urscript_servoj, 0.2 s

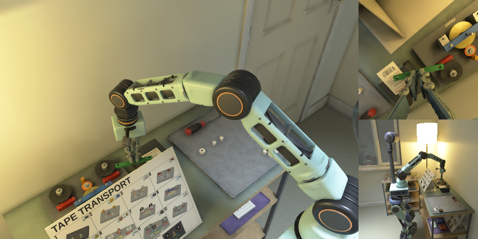R joints -17 50 6 67 -5 63 45, 620 213 148, 1 0 -100, 38 92 0, 6. Torso joints 374. Base. Camera -59 577 1056, 55 -46 -70, -65 -76 0
servoj([-0.2942, 0.8736, 0.0996, 1.1622, -0.0891, 1.1050, 0.7919])
rq_move(243)
set_torso([0.374])
set_base([0.000, 0.000, 0.0000])

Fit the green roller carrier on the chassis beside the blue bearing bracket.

servoj([-0.3638, 0.9136, 0.1244, 1.0797, -0.1066, 1.1459, 0.7624])
rq_move(255)
set_base([0.000, 0.000, -0.0001])
